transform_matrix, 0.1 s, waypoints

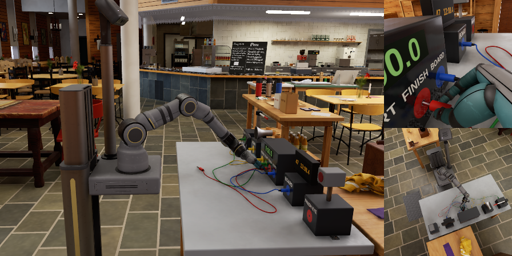R 655 97 49, 77 -1 -64, -1 -100 0, 1, tips 12 29 104, 14 49 105, 6 38 53. Base. Camera 208 -1354 588, 7 97 -23, 100 -7 2
matrix: 0.643 -0.008 0.766 0.655 -0.005 -1.000 -0.006 0.097 0.766 0.000 -0.643 0.049; gripper: 0.001; thumb: 0.012 0.029 0.104; index: 0.014 0.049 0.105; middle: 0.006 0.038 0.053
base: 0.000 0.000 0.000

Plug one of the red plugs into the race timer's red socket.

matrix: 0.638 -0.006 0.770 0.661 -0.004 -1.000 -0.005 0.099 0.770 0.001 -0.638 0.049; gripper: 0.000; thumb: 0.018 0.060 0.088; index: 0.019 0.020 0.088; middle: 0.006 0.037 0.054
base: 0.000 0.001 0.000
